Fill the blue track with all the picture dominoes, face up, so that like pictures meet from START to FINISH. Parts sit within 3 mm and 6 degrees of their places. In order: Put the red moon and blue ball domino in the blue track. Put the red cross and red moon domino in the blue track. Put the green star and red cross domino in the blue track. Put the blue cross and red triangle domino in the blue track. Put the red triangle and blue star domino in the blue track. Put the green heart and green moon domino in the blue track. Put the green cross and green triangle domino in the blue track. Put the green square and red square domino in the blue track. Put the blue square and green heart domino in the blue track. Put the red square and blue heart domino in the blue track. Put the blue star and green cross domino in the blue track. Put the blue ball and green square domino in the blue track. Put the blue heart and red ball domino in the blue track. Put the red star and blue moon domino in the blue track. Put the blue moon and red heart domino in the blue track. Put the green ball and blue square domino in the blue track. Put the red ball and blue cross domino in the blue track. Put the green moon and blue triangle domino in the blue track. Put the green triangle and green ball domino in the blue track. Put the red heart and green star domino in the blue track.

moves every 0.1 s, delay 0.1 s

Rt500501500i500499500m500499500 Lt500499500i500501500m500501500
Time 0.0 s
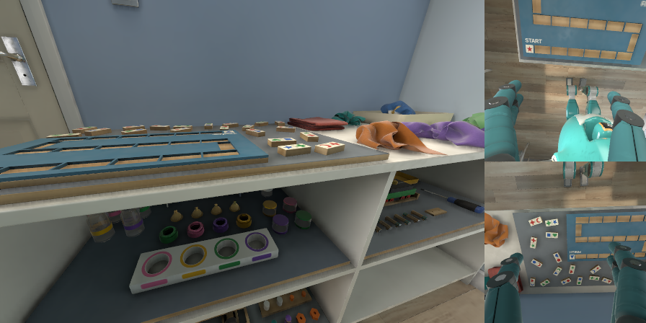C521 R512443332499600501404499472126t500425646i512574647m488574647e577413307 L439459288501600500596499528126t500575645i512426647m488426647e383422242 E484521

R501502501500498500500t500509500i500491500m500491500 L500500501500498500500t500491500i500509500m500509500
R503504501500496501500t500512500i500488500m500488500 L501500503500495500500t500488500i500512500m500512500
R510508504501489502500t500511500i500489500m500489500 L502500509501487499500t500489500i500511500m500511500
R518513508502479504500t500508499i500490499m500490499 L504500515502476498500t500491500i500511500m500511500
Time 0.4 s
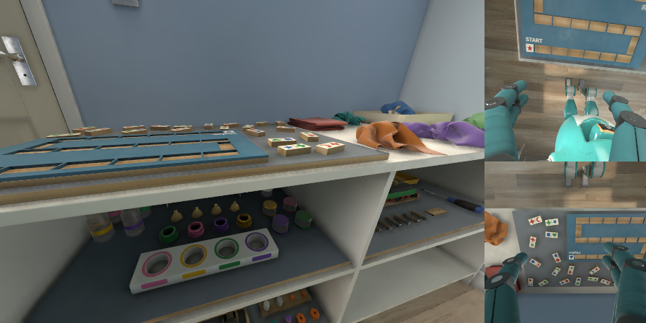C521 R513444332498600501406499467112t500435646i512564647m488564647e578413307 L439459289501600500594499533112t500566646i512436647m488436647e384422242 E484521

R524517510503472505500t500507500i500489500m500489500 L505500519502467498500t500493500i500511500m500511500
R527520511505468506500t500506500i500489500m500489500 L506500523502463497500t500494500i500511500m500511500e508493507
R529521512506467506500t500506500i500488500m500488500 L505500524502461497500t500494500i500511500m500511500e509492507
R529521512506467505500t500507500i500489500m500489500 L505500524502460497500t500494500i500511500m500511500e509495509
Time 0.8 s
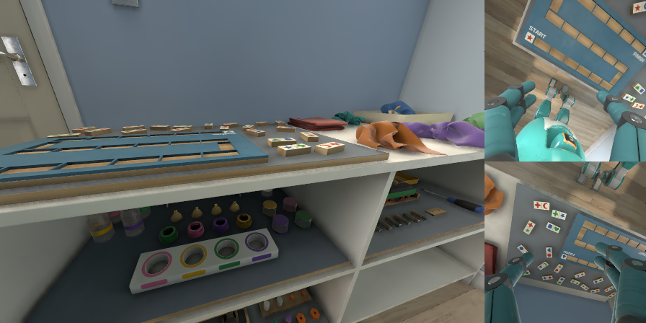C521 R523451337490599505428496431092t500443646i512552647m488552647e590421307 L441459298504600504567494574092t500557646i512448647m488448647e386420245 E484521

R524519510506471504500t500507500i500489500m500489500 L506500524502460496500t500493500i500511500m500511500e507502513
R518517508505477503500t500508500i500488500m500488500 L506500524502460495500t500492500i500511500m500511500
R511513505503485502500t500509500i500488500m500488500 L505501524501460495500t500491500i500512500m500512500
R505510502t500509500i500490500m500490500 L505500524501460494500t500491500i500511500m500511500
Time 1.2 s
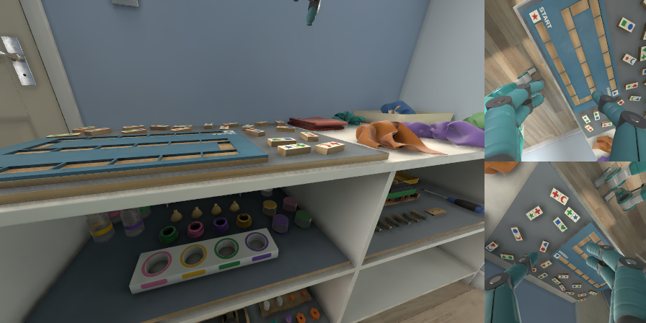C521 R532459341482598507459499409070t500451646i512538647m488538647e603429304 L444459309507599509514491599071t500549646i512461647m488461647e390419250 E484521

R501505501501498500500t500509500i500495500m500495500 L505500524500460494500t500491500i500505500m500505500
R500502500t500509500i500496500m500496500 L505500524500460494500t500491500i500504500m500504500e509501513
Rt500511500 L506500524500460494500t500489500
Rt500502499i500496499m500496499 L506500523500461493500t500498499i500504499m500504499
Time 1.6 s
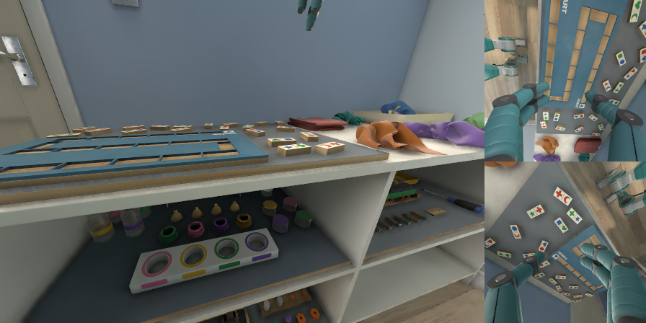C521 R533461342481598508463500407052t500462646i512531647m488531647e605430303 L446459319509599513456493589053t500538646i512468647m488468647e394419255 E484521

Rt500503500i500499500m500499500 L505502520500466493500t500495499i500507499m500507499
Rt500503499i500498499m500498499 L503504516500474495500i500501500m500501500
Rt500508499i500496499m500496499 L502505510499484497500t500493499i500503499m500503499
Rt500501500i500499500m500499500 L501505504500493498500t500498500i500497500m500497500
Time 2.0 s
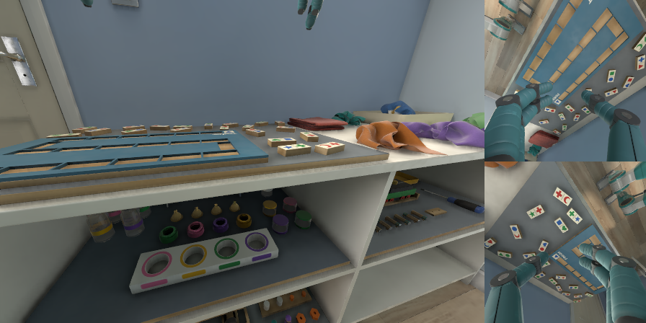C521 R533461342482598508462500407045t500467645i512529646m488529646e605430303 L448460327511598516421499561043t500533645i512473646m488473646e397419259 E484521

Rt500501500i500502500m500502500 L500504501500498499500
Ri500503501m500503501
hold
hold
B501500498
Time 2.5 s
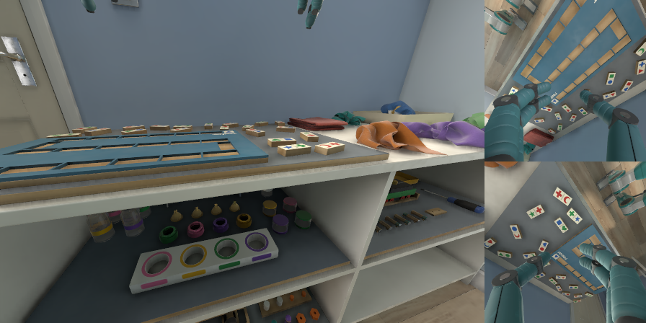C521 R533461342482598508462500407044t500469645i512530647m488530647e605430303 L448461328512598516418500558043t500531645i512470646m488470646e397419260 E484521

B509503489
B522507472
B536511454
B546513442
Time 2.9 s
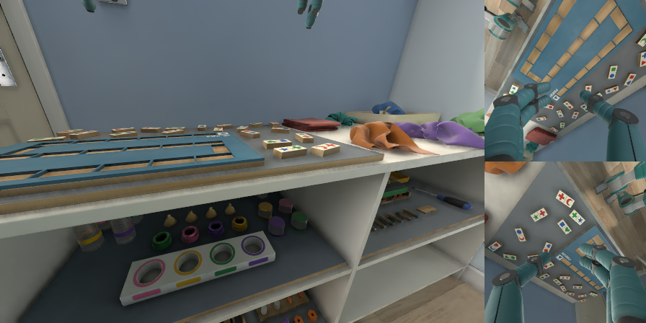C521 R530462343482598509460501408044t500469645i512530647m488530647e600432304 L445462331512598516420500560043t500531645i512470646m488470646e392421261 E484521

B549514438
B547514440
B540512449
B528508464
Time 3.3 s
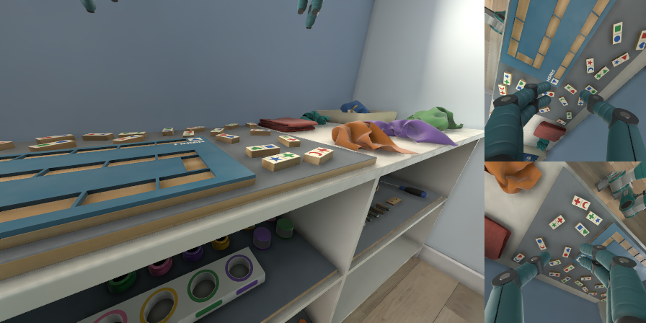C521 R535461343482598508461500408044t500469645i512530647m488530647e606430302 L450461330512598515420500560044t500531645i512470646m488470646e398419259 E484521

B513503483
hold
hold
hold
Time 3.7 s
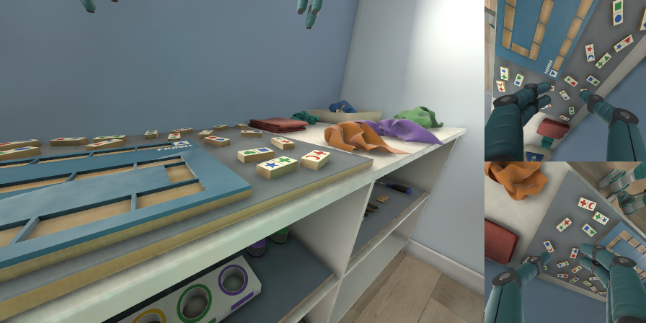C520 R531461342481598508461500408044t500469645i512530647m488530647e603430302 L447461329512598516419500559044t500531645i512470646m488470646e395419262 E484521

L499501501
hold
hold
hold
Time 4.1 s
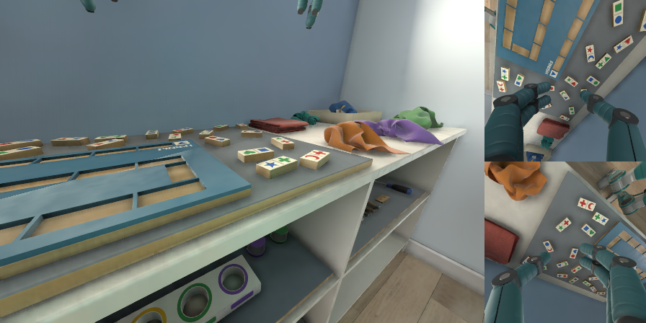C520 R531461342482598508461500408044t500469645i512530647m488530647e603430303 L446461329512598516419500559044t500531645i512470646m488470646e395419262 E484521

hold
E501500
E514498
E540493
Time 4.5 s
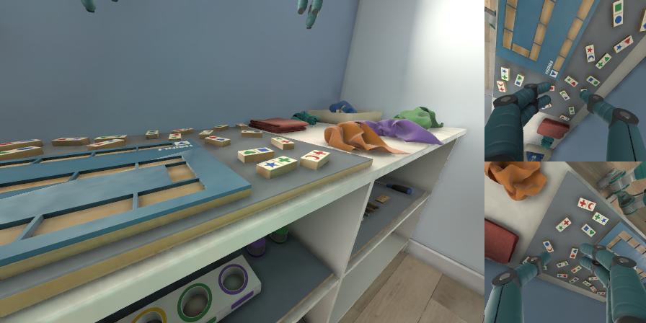C520 R531461342482598508461500408044t500469645i512530647m488530647e603430303 L447461329512598516419500559044t500531645i512470646m488470646e395419262 E484521

E568489
E581487
E570489
E544493
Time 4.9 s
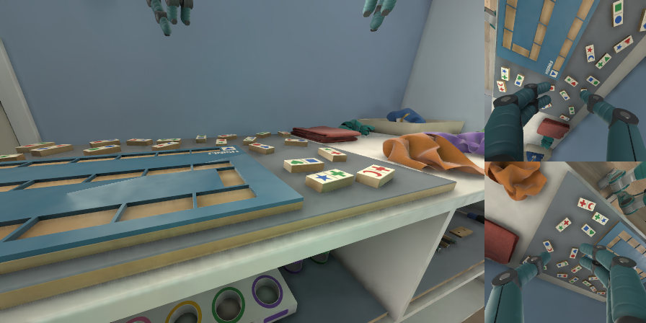C519 R555462331484598512442500419044t500469645i512530647m488530647e616431276 L469462337515598513434500576044t500531645i512470646m488470646e404420283 E499518

hold
hold
hold
hold
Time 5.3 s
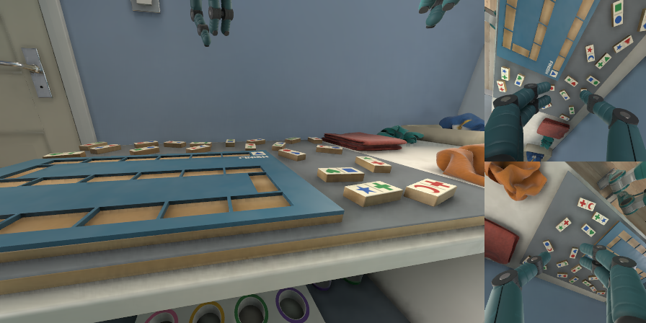C517 R566463322486598514431500428044t500469645i512530647m488530647e619432260 L483463340517598510446500584044t500531645i512470646m488470646e410421296 E506517

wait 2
R499506503 L496500498
R498513508499498499500 L489500494499499500500
R495523519498496497500 L475500486498497501500
R492532529498494496500 L461500479498495502500
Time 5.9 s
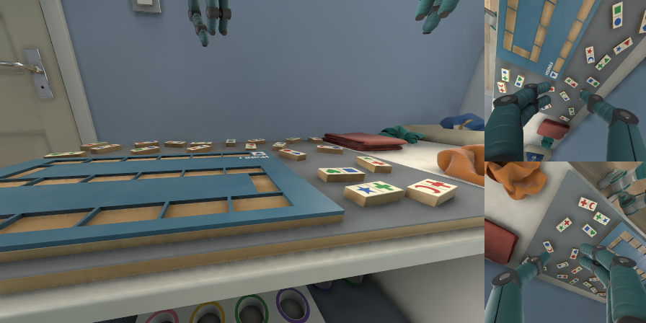C517 R566465324486598513431500427044t500469645i512530647m488530647e619433261 L481463339517598510446501584044t500531645i512470646m488470646e408421295 E506517

R490541537498493496500 L451500474497495503500e459511481
R490547540497492495500 L446500471497494503500
R490551541497492495500 L445500470497494503500
R490553541497492495500 L445499469496494503500
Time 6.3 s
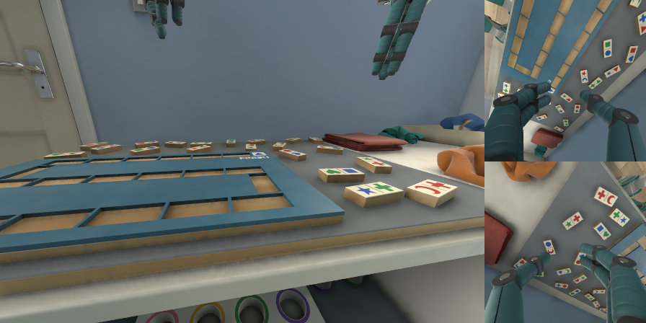C517 R563482338491599508439501421044t500469645i512530647m488530647e611437274 L461463329512599508439501579044t500531645i512470646m488470646e392425287 E506517

R490551541497492495500e466520537 L445500469496494503500
R490549540497493496500e464522534 L445500469496494503500
R491543533498494496500e468521526 L444500469497494504500
R494537524499495497500 L445500470497494504500
